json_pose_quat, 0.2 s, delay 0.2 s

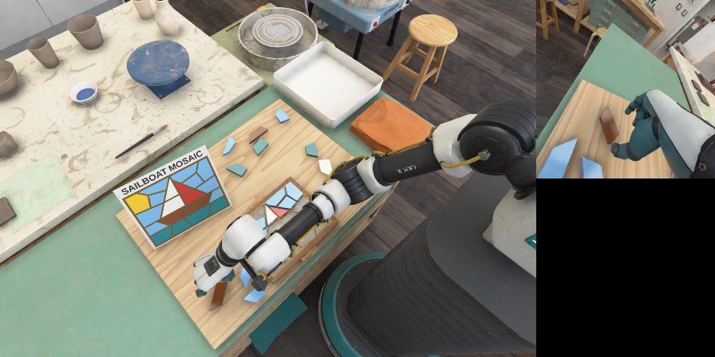R 494 -428 66, 2 1 -100, 97 -23 2, 39, tips 15 10 125, 15 83 125, 6 43 74, -10 40 66, -22 39 60. Base. Camera 499 -209 924, -32 -37 -87, -73 68 -1
{"arm": {"position": [0.494, -0.428, 0.066], "rotation": [0.003, 0.784, 0.621, 0.009], "gripper": 0.039, "thumb": [0.015, 0.010, 0.125], "index": [0.015, 0.083, 0.125], "middle": [0.006, 0.043, 0.074], "ring": [-0.010, 0.040, 0.066], "little": [-0.022, 0.039, 0.060]}, "base": [0.000, 0.000, 0.000]}

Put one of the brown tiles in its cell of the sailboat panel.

{"arm": {"position": [0.505, -0.416, 0.065], "rotation": [0.010, 0.919, 0.393, 0.005], "thumb": [0.014, 0.009, 0.125], "index": [0.015, 0.084, 0.125], "little": [-0.021, 0.039, 0.060]}}
